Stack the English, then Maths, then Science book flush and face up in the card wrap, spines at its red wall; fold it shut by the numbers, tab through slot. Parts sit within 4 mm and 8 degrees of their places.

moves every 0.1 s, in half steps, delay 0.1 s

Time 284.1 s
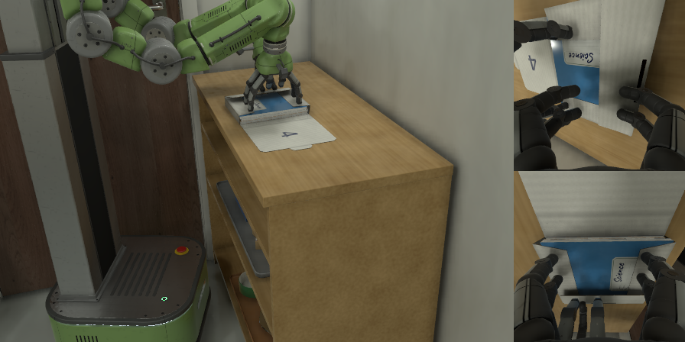C526 R504623617494598521404501471121t519432647i518569646m482568647r482432647e437584584 L504623636512591460475542587051t518533633i518467633m482467633r482534633e423587670

hold
Lt500501501
hold
hold
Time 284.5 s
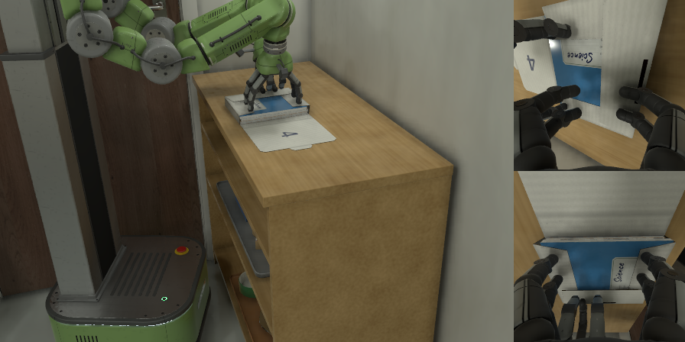C526 R504623617494597521404500471121t518432646i518569646m482568647r482432647e437584584 L504623636512591460475541587051t518533633i518467633m482467633r482533633e423587670

L498504500498500500500
R496514498t500505501i500491502m500498500r500502500 L498502500r500501500
Ri500492502m500495501r500506501
Rt500512503i500480504m500483504r500517504
R496514498t500521503i500468504m500472503r500528503 Lt500501501
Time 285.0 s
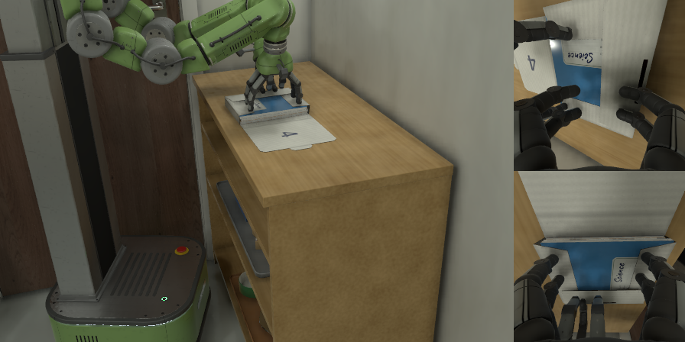C526 R504623617494598521404501471120t518433647i518569646m482562648r482438648e437584584 L504623636512591460474542587050t518533633i518467633m482467633r482533633e423587670

Rt500523503i500464504m500472502r500528502
Rt500521501i500465502m500480499r500520499 L500502498
Rt501510500i500477502m500496499r500504499
Rt501501500i500488501m500509499r500491499 Lt500501500
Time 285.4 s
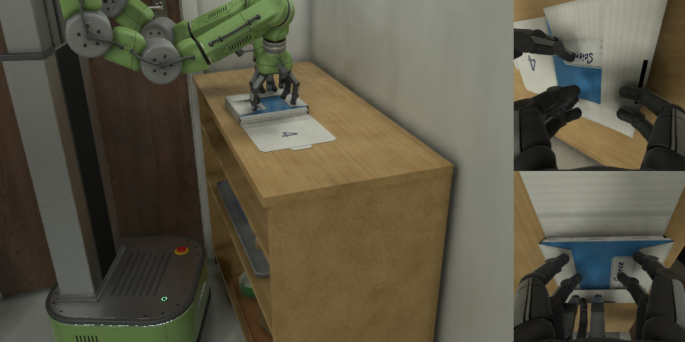C526 R504623617495598521404501471086t518449649i518551649m482535650r482465650e437584584 L504623636512591460475542587051t518534633i518467633m482467633r482534633e423587670

Rt501489498i500512498m500526497r500474497
Rt501485497i500519497m500527497r500473497
Rt501484497i500521497
Rt500488498i500523497
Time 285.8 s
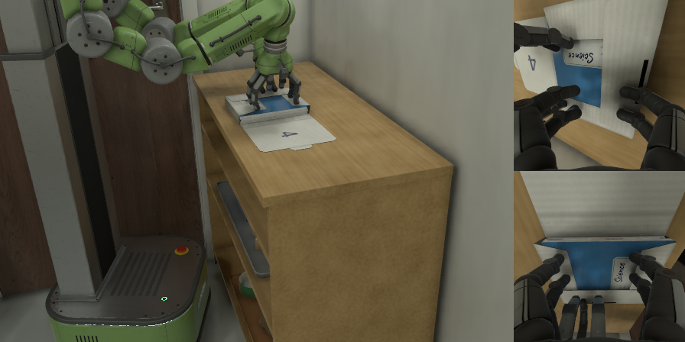C526 R504623618494598521404501471101t519438646i518555647m482560648r482440647e437584584 L504623636512591460474542587051t518534633i518467633m482467633r482534633e423587670

Rt500491498i500519496 L498502500t500501501
Rt500493498
Rt500496499i500510497
R498498500500500500500t500499500i500508498 L498498500
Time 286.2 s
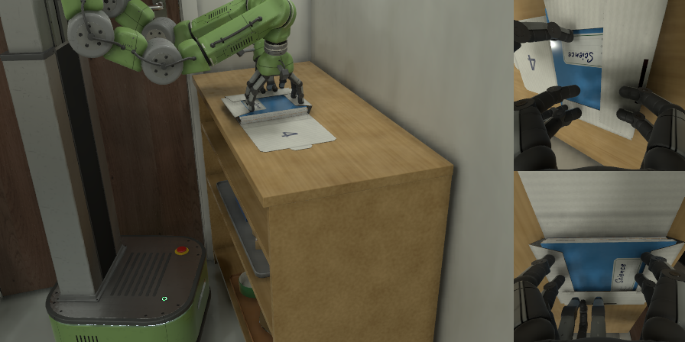C526 R504624618494597521404500471125t519427644i518568646m482565647r482435646e437584584 L504623636512591460474542587051t518533633i518467633m482467633r482533633e423587670

Rt500501501i500507498 Lt500502501
Rt500504501i500506498
R496500498t500505502i500504499
Rt500506502i500503499
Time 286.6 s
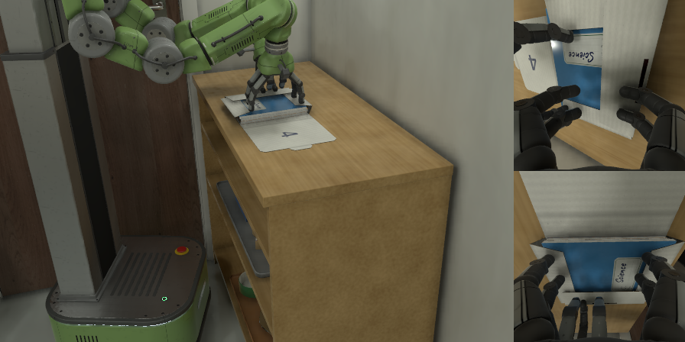C526 R505623618493597521404500471126t519428645i518570646m482565647r482435646e437583584 L504623636512591460474542587051t518534633i518467633m482467633r482534633e423587670

R496502498t500506502i500502499
Rt500506502i500501499
Rt500506501 L498502498t500502500
R494504498i500499500 L498506500
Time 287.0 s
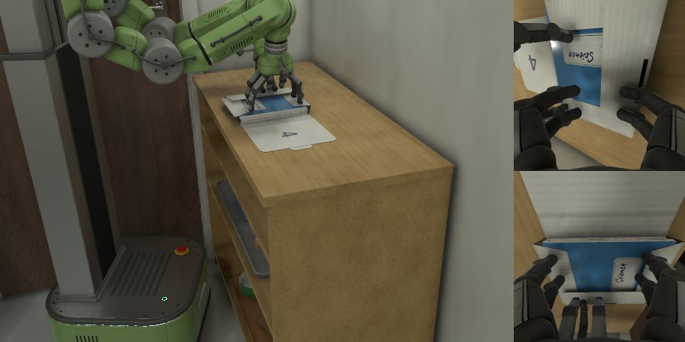C526 R504623617494597522404501471122t518432646i518569645m482565647r482435646e437584584 L504623636512591460474542587051t518534633i518467633m482467633r482534633e423587670

R492506498t500506501 Lt500501500
R494506498500502502500t500506502i500499501 L496504500
Rt500507502i500499500
Ri500499500 L498504500
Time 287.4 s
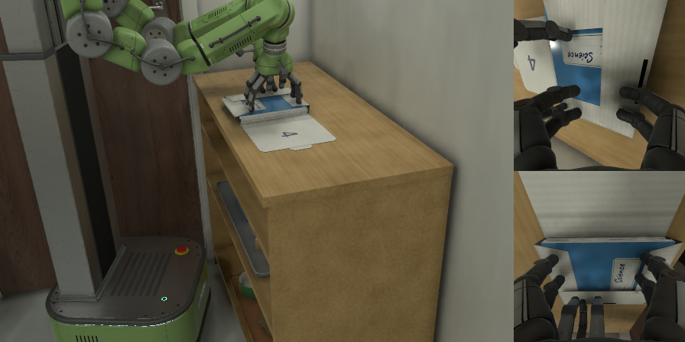C526 R504623617495597522404501471118t518433646i518567646m482565647r482435646e436584584 L504623636512591460475542587050t518533632i518467633m482467633r482533632e423587670

Rt500507502
R496504498500500502500t500508502i500498501 Lt500502500r500501501
R496500498t501508502
R496494498
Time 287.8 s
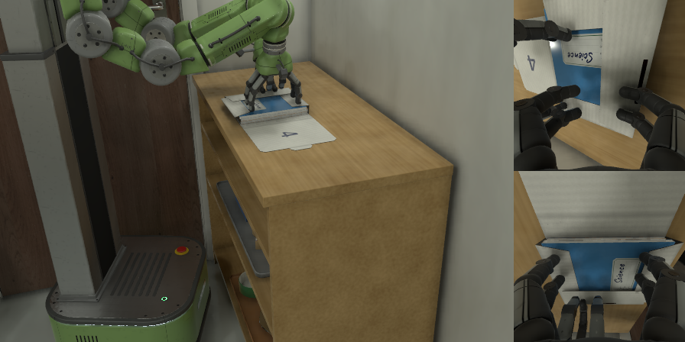C526 R504623617495597522404502471115t518435647i518566646m482565647r482435646e436584584 L504623636512591460474542587050t518533632i518467633m482467633r482533632e423587670

R498486496
R500480496t500502500
R500480496t500498499
R500486498t500495499 Lr500502501
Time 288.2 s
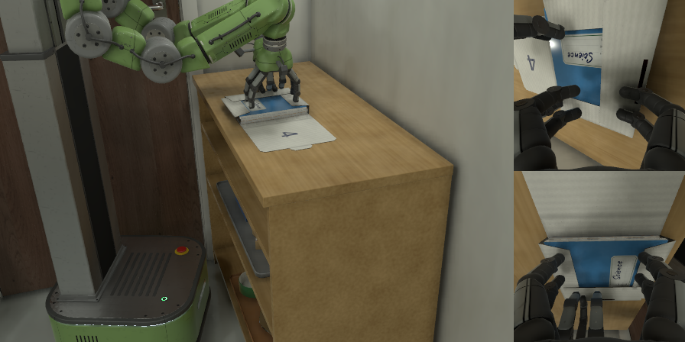C526 R504620616494597522404501471108t519441648i518565647m482565647r482435646e436583583 L504623636512591460474542587051t518533632i518467633m482467633r482533633e423587670

Rt500495499 Lt500501500
hold
hold
R486498496500500498500
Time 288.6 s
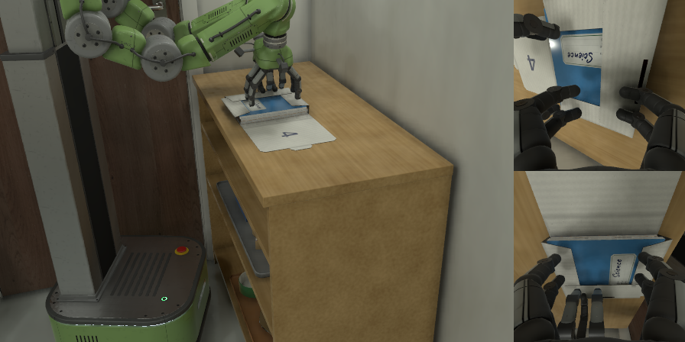C526 R504619616494597522404501471113t519436647i518565647m482565647r482435646e437582583 L504623636512591460474542587051t518533632i518467633m482467633r482533633e423587670

R470498493500500496500 Lr500502502
R448498488500500492500
R433500484502500488500 Lr500503502
R429508483503500484500
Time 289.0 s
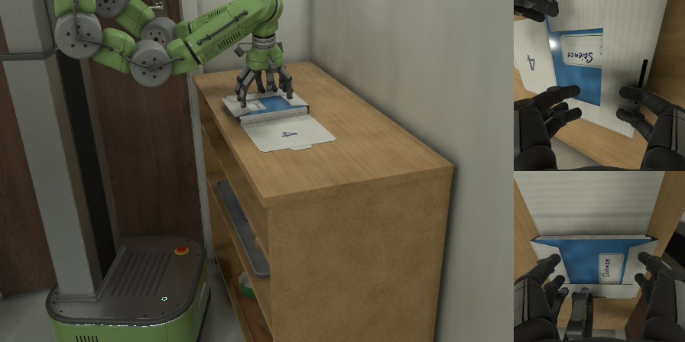C526 R496619614499598522404505472113t519436647i518565647m482565647r482435646e430584582 L504623636512591460474542587050t518533632i518467633m482467633r482533633e423587670

R440518486503500482500
R468526495505500484500 Lr500503501
R496526502504500488500
R510518504
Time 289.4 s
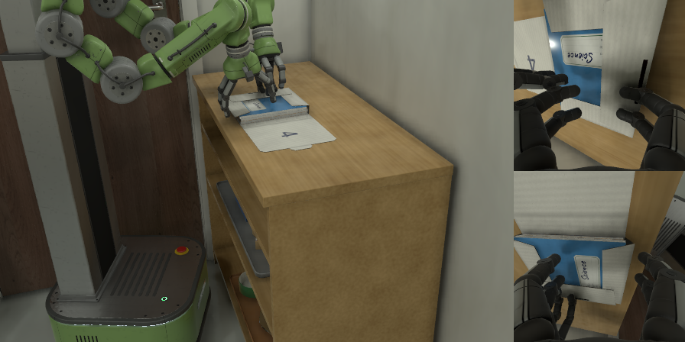C526 R487623612511596525406518472113t519436647i518565647m482565647r482435646e413592577 L504623636512591460475542587051t518534632i518467633m482467633r482533633e423587670

R512506504500500498500
R510500502
R508500502 Lt501500500
R506500502m500499500
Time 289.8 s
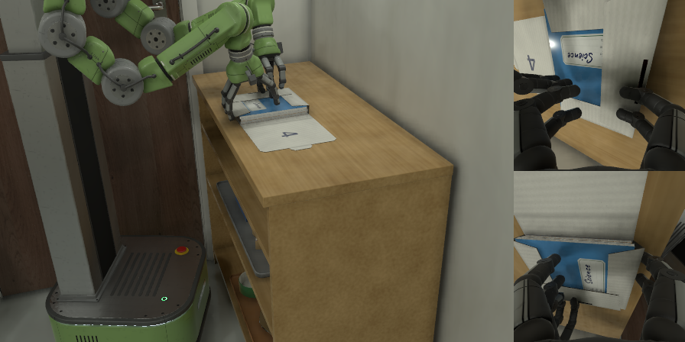C526 R490624613512596525406519472114t519436647i518565647m482566646r482435646e413594577 L504623636512591460474542587051t518534632i518467633m482467633r482533633e423587670

R506500502
R504498502 Lr500504500
R502498502
hold
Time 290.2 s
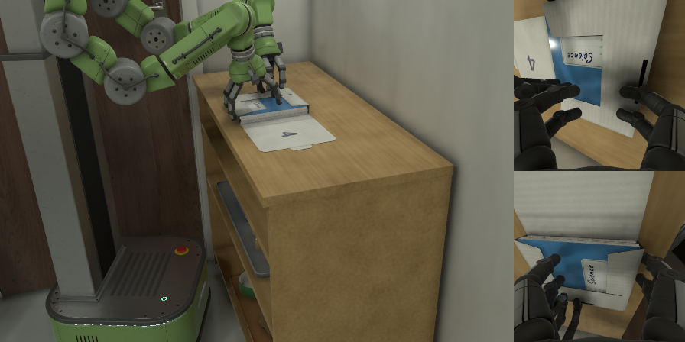C526 R491624613512596525406519472114t519435647i518565647m482565646r482435646e415593578 L504623636512591460475542587051t519533632i518467633m482467633r482534633e423587670

R500500500i500499500 Lt499500500
hold
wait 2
Lt500500501r500502501
R500498502498500498500
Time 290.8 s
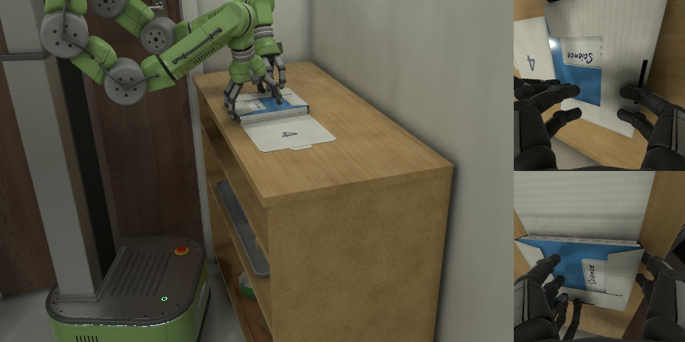C526 R491625613512596525406519472114t519435647i518565647m482565646r482435646e415593578 L504623636512591460474542587050t518533631i518467633m482467633r482534633e423587670

R500498502494500498500i500498500
R500496502494502498500
R502496500494502498500
hold
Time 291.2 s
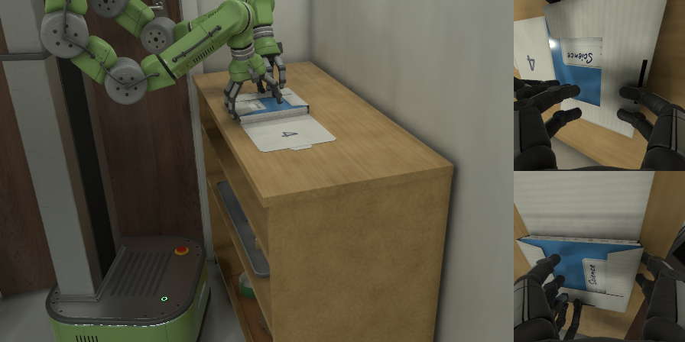C526 R491624614514597522406520472114t519435647i518565646m482565646r482435646e415593578 L504623636512591460474542587050t518533632i518467633m482467633r482534633e423587670

R500498502498500500500
hold
Ri500497501
Lr500502502
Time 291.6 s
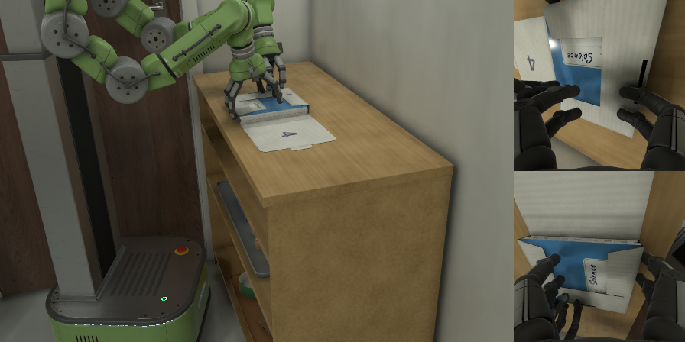C526 R491624614514597520406519472115t519435647i518566646m482565646r482435646e415593579 L504623636512591460474542587050t518533632i518467633m482467633r482534633e423587670

hold
Ri500496501m500499501
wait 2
R500500500m500498500 Lt500500499
R502500500i500496501 Lr500501501
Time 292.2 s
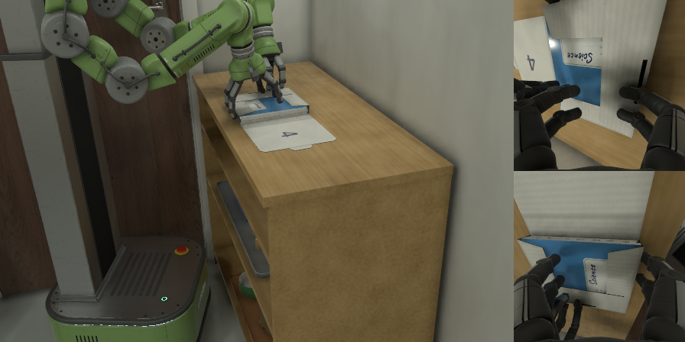C526 R491624614514597521406519472115t519435647i518566646m482565647r482435646e415593579 L504623636512591460474542587050t518533632i518467633m482467633r482534633e423587670

R504500500i500495501
R504498502 Lt500500501
hold
Rm500497501
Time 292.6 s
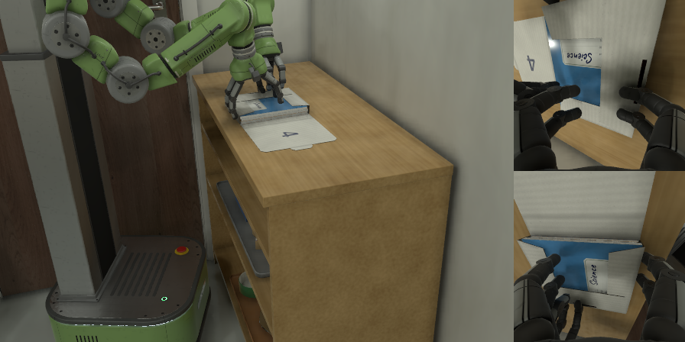C526 R492624614514597520406519472115t519435647i518566646m482566646r482435646e416593579 L504623636512591460474542587050t518533632i518467633m482467633r482534633e423587670

Ri500494502 Lt500501501
Ri500493502
Rm500496501 Lt500501501
hold
Ri500492502m500496501
hold
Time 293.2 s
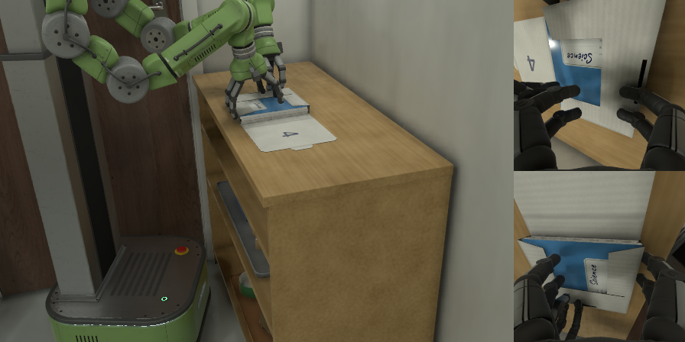C526 R492624614514597520406519472115t519435647i518566646m482566646r482435646e416593579 L504623636512591460474542587051t518534633i518467633m482467633r482534633e423587670

Rm500496501 Lr500501500
R496498500
R492496498i500492501m500496501
R488486494
R486474490t500502500i500498500m500496500r500503500
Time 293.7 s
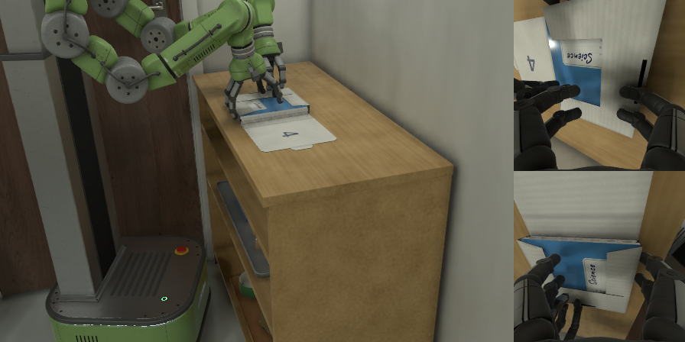C526 R491624614514597520406519472112t519435647i518563647m482563647r482435646e415593579 L504623636512591460474542587051t518534633i518467633m482467633r482534633e423587670

R495462484t500508500i500503500m500493499r500509500
R505454476t500511499m500490499r500512500
R522466457t500510499m500489499r500512500 L498504500498502506500
R534482439t500507500m500488499r500513500 L498504502496506514500
